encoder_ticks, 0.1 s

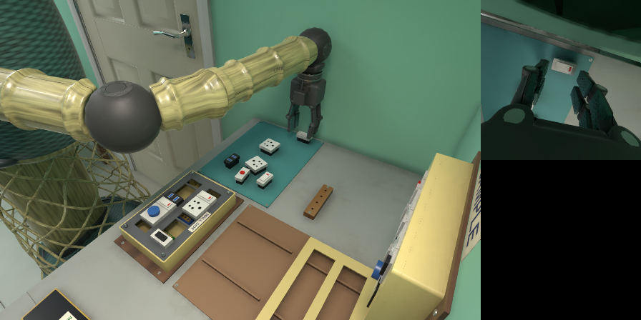R joints 86 0 92 67 -94 -90 -8, 809 244 844, -1 -1 -100, 97 -26 0, 50. Torso joints 569. Camera 924 -485 1321, -31 70 -64, 93 37 -4
3025,2043,3090,2806,974,1019,1958,50,569

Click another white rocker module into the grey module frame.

3024,2046,3088,2811,971,1024,1960,50,569
